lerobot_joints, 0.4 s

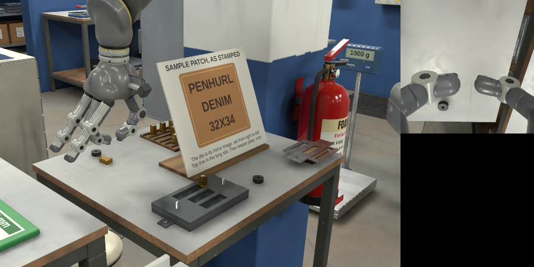R joints 1 47 -9 84 -6 53 -81, 708 -92 95, 8 -3 -100, 59 81 2, 15, tips 0 -20 157, 30 123 159, 0 18 160, -30 119 162. Torso joints 791. Base. Camera 418 760 446, 11 -93 -35, -99 -12 1
{"j1.pos": 1.4, "j2.pos": 46.8, "j3.pos": -9.3, "j4.pos": 83.8, "j5.pos": -6.1, "j6.pos": 53.1, "j7.pos": -81.0, "grip.pos": 10, "thumb_x.pos": 0.0, "thumb_y.pos": -20.0, "thumb_z.pos": 157.4, "index_x.pos": 30.3, "index_y.pos": 122.7, "index_z.pos": 158.9, "middle_x.pos": 0.0, "middle_y.pos": 18.2, "middle_z.pos": 159.9, "ring_x.pos": -30.3, "ring_y.pos": 118.9, "ring_z.pos": 162.0, "t1.pos": 790.9, "forward.pos": 0.0, "left.pos": 0.0, "turn_left.pos": 0.0}

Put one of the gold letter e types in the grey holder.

{"j1.pos": 8.2, "j2.pos": 56.4, "j3.pos": -6.2, "j4.pos": 69.2, "j5.pos": -10.3, "j6.pos": 61.6, "j7.pos": -95.0, "grip.pos": 10, "thumb_x.pos": 0.0, "thumb_y.pos": -20.2, "thumb_z.pos": 157.6, "index_x.pos": 30.3, "index_y.pos": 124.9, "index_z.pos": 156.6, "middle_x.pos": 0.0, "middle_y.pos": 18.3, "middle_z.pos": 159.8, "ring_x.pos": -30.3, "ring_y.pos": 120.8, "ring_z.pos": 159.9, "t1.pos": 790.9, "forward.pos": 0.2, "left.pos": 0.0, "turn_left.pos": 0.0}
